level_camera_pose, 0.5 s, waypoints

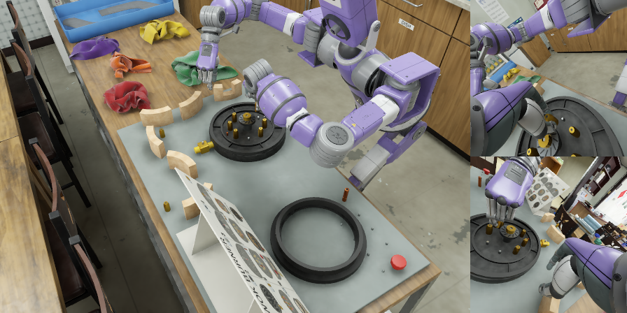R -117 822 1140, 0 100 0, -27 0 -96, 19, tips 15 23 125, 16 70 125, 6 43 74, -10 40 66. L 38 839 1029, 0 100 -1, 13 0 -99, 3, tips 16 -34 123, 16 -60 125, 7 -45 62, -10 -43 55. Base. Camera 967, -3 73 69, 100 4 0
R471705535500600500473500404019t500500500i500500500m500500500r500500500 L509710507500600499513500401003t500500500i500500500m500500500r500500500 B500500500

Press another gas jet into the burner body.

Ri500499500m500501500 L511720514500600500504500400000t503476490i505527488
